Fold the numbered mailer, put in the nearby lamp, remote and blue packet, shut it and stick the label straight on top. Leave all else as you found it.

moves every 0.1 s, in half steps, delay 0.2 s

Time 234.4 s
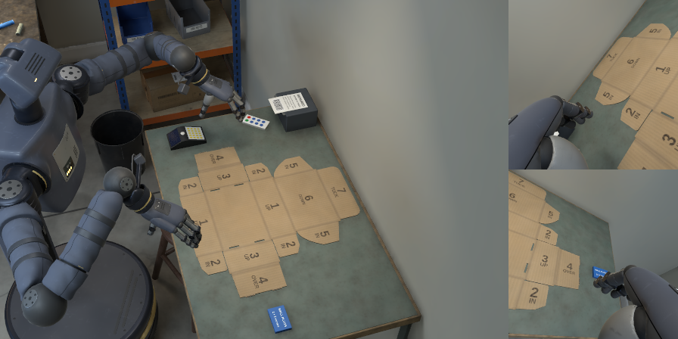C547 R452826499500600500599500488096t515488623i521606624m504606625r487607622l472604602e388809439 L477834616500600500401500512096t515512623i521394624m504394625r487393622l472396602e423821685

hold
R500496500 L500496500
R500488500e500488500 L500488500e500488500
R500474500e500474500 L500474500e500474500
R500464500e500462500 L500462500e500462500
R499454501e500456500 L497454500e501456499
R499452501e504458502 L499452499e503458497
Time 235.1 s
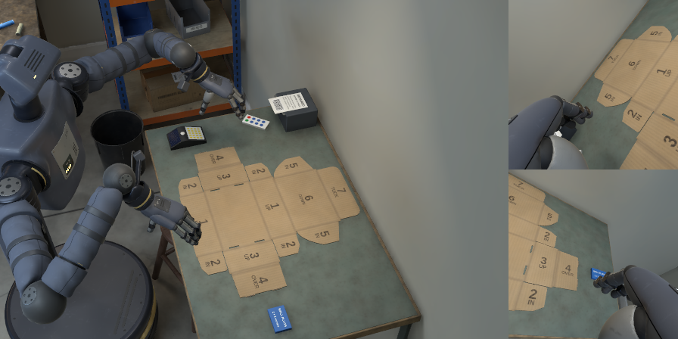C547 R452820499500600500599500488096t515488623i521606624m504606625r487607622l472604602e388805439 L477829616500600500401500512096t515512623i521394624m504394625r487393622l472396602e423816685

R500452500e503460500 L500454500e501458499
R500454500e500456500 L500454500e500456500
R500456500e500456500 L500456500e500456500
R499458499e500458500 L500456500e500458500
R500458500e499456499 L500458500e500456500
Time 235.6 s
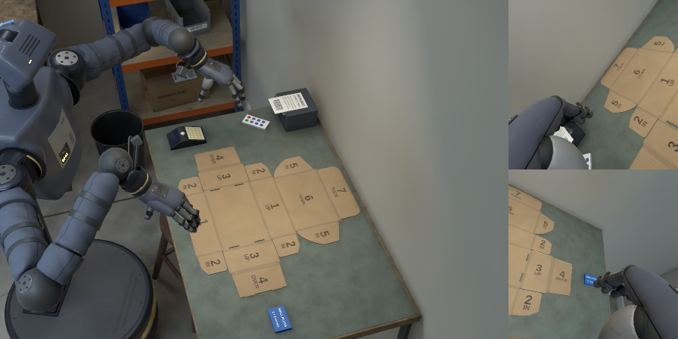C547 R452808499500600500599500488096t515488623i521606624m504606625r487607622l472604602e388793439 L477816616500600500401500512096t515512623i521394624m504394625r487393622l472396602e423805685

R500458500e499456499 L500458500e499456501
R500454500e500456500 L499454501e500456500
R500458500e500460500 L499458501e500460500
R499466501e500464500 L500466500e499464501
R500462500e500462500 L500462500e500460500
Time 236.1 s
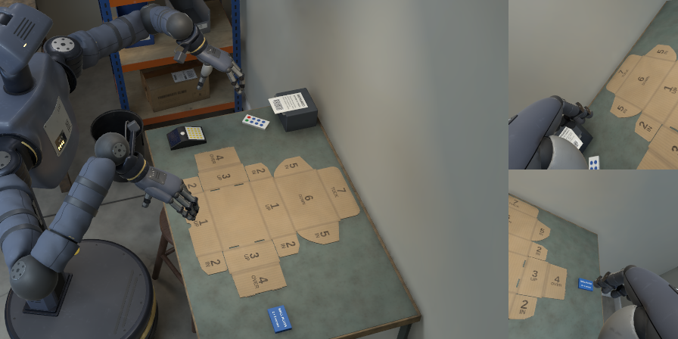C547 R452796499500600500599500488096t515488623i521606624m504606625r487607622l472604602e388781439 L477805616500600500401500512096t515512623i521394624m504394625r487393622l472396602e423793685

R500460500e500462500 L500462500e500462500
R500464500e500464500 L500464500e500466500
R499464501e500462500 L500464500e500464500
R500466500e499464499 L500466500e499464501
R500476500e494468497 L500476500e496468504
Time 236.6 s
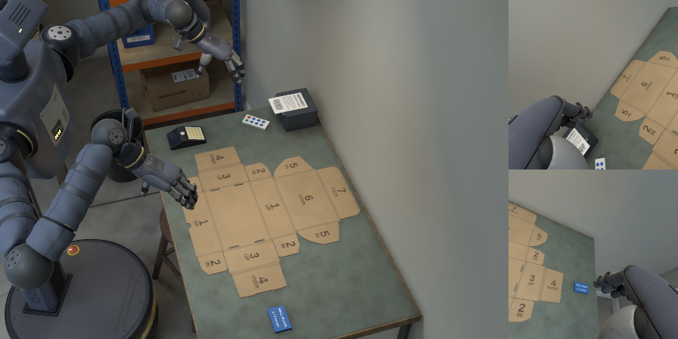C547 R452786499500600500599500488096t515488623i521606624m504606625r487607622l472604602e388771439 L477795616500600500401500512096t515512623i521394624m504394625r487393622l472396602e423783685

R500488500e496482498 L500488500e496482504
hold
R500500500
hold
hold
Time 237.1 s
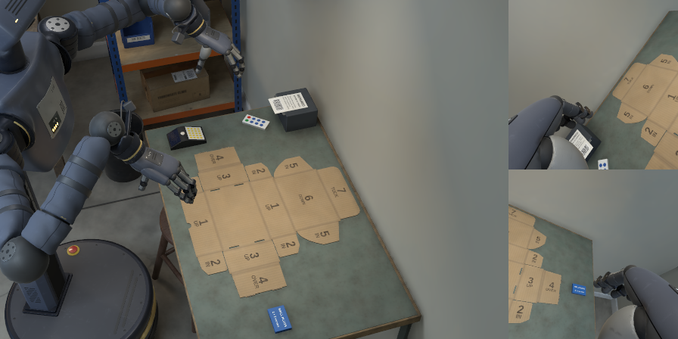C547 R452783499500600500599500488096t515488623i521606624m504606625r487607622l472604602e388767439 L477792616500600500401500512096t515512623i521394624m504394625r487393622l472396602e423779685

hold
B498500494
B493500483
B487500467
R493498496 L496496496 B481501453
B477501441
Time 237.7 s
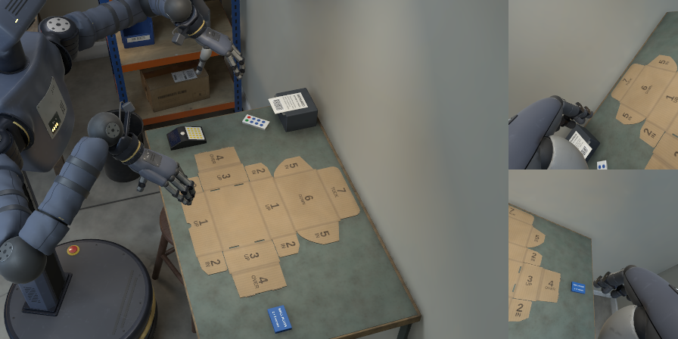C547 R448783496499600500599501485096t515488623i521606624m504606625r487607622l472604602e379767437 L477792612500600500401500515096t515512623i521394624m504394625r487393622l472396602e425779682

R493498496 B473502434
L497500500 B471502429
R499498501 L499500501 B470502426
L499500501 B471502427
B472502430
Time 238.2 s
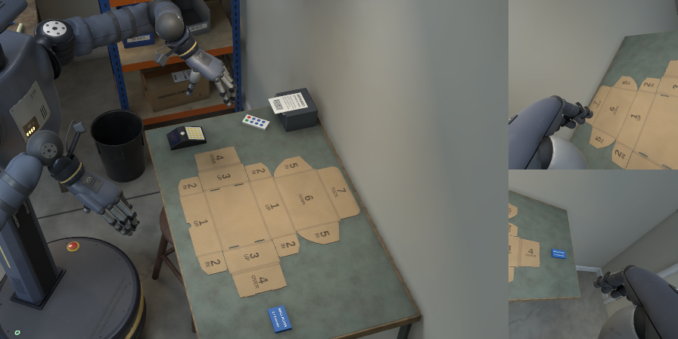C547 R414783476500600500593500462096t515488623i521606624m504606625r487607622l472604602e330767435 L469792582500600500407500538096t515512623i521394624m504394625r487393622l472396602e436779661

B474502437
B478501447
B483501459
R506500503 B489501472
L506502503 B494500486
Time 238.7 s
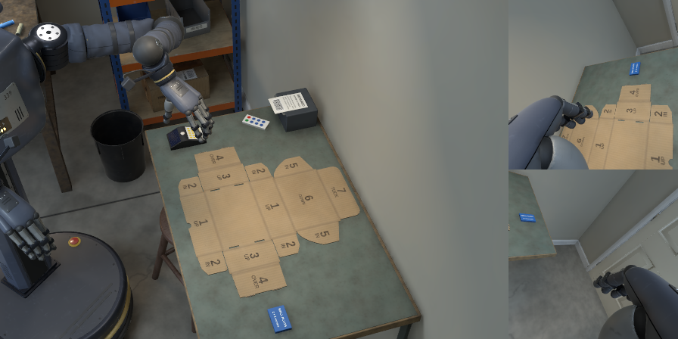C547 R375783465500600500581500442096t515488623i521606624m504606625r487607622l472604602e288767444 L454791555500600500419500558096t515512623i521394624m504394625r488393622l472396602e441779641

R508502500 L506502503 B502500496
B513500498
B525500495
B536500491
B546500488
